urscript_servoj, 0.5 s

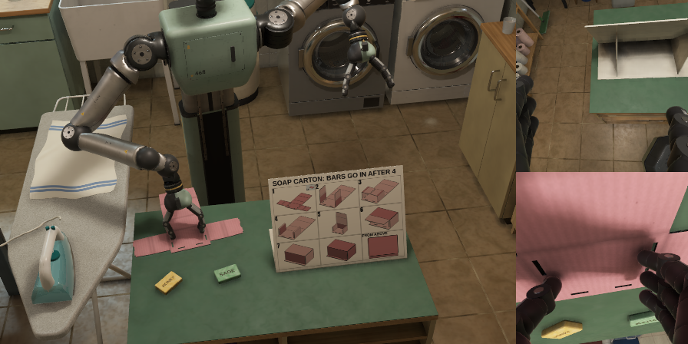R joints 24 53 -47 121 -62 -52 34, 463 -210 26, 44 9 -90, 1 99 11, 79, tips 0 -51 145, 23 43 147, 0 46 146, -23 46 146. L joints 72 126 -46 144 -57 11 -161, 380 446 400, 68 -3 -73, -21 -96 -15, 126, tips 0 76 145, 23 -74 147, 0 -74 147, -23 -74 147. Torso joints 796. Base. Camera 1971 -324 1561, -73 18 -66, 27 96 -4
servoj([0.4117, 0.9169, -0.8273, 2.1127, -1.0893, -0.9110, 0.5935]) # right
rq_move(96) # right
set_thumb([0.000, -0.051, 0.145]) # right
set_index([0.023, 0.043, 0.147]) # right
set_middle([0.000, 0.046, 0.146]) # right
set_ring([-0.023, 0.046, 0.146]) # right
servoj([1.2532, 2.2050, -0.8112, 2.5105, -0.9927, 0.1905, -2.8173]) # left
rq_move(0) # left
set_thumb([0.000, 0.076, 0.145]) # left
set_index([0.023, -0.074, 0.147]) # left
set_middle([0.000, -0.074, 0.147]) # left
set_ring([-0.023, -0.074, 0.147]) # left
set_torso([0.796])
set_base([0.000, 0.000, 0.0000])

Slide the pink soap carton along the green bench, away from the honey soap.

servoj([0.4466, 0.7553, -0.8888, 2.1045, -1.2053, -1.0263, 0.6858]) # right
rq_move(128) # right
set_thumb([0.000, -0.044, 0.146]) # right
set_index([0.023, 0.050, 0.147]) # right
set_middle([0.000, 0.045, 0.146]) # right
set_ring([-0.023, 0.045, 0.146]) # right
servoj([1.2515, 2.2029, -0.8088, 2.5085, -0.9939, 0.1912, -2.8169]) # left
set_base([0.000, 0.000, 0.0002])
